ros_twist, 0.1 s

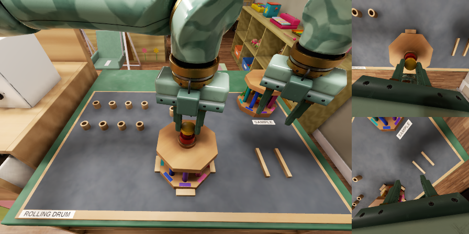R 444 -227 190, 6 -4 -100, -56 -83 0, 52. L 405 -26 192, 1 0 -100, -21 -98 0, 30. Base. Head 0 46. Camera 196 0 440, 69 0 -73, 0 -100 0

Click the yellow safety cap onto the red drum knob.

right_twist: {linear: {x: 0.000, y: 0.000, z: 0.000}, angular: {x: 0.00, y: 0.00, z: 0.00}}
right_gripper: {position: 0.052}
left_twist: {linear: {x: 0.002, y: -0.003, z: -0.021}, angular: {x: 0.01, y: -0.04, z: 0.01}}
left_gripper: {position: 0.000}
cmd_vel: {linear: {x: 0.000, y: 0.000}, angular: {z: 0.00}}
head: {pan: 0.00, tilt: 0.00}
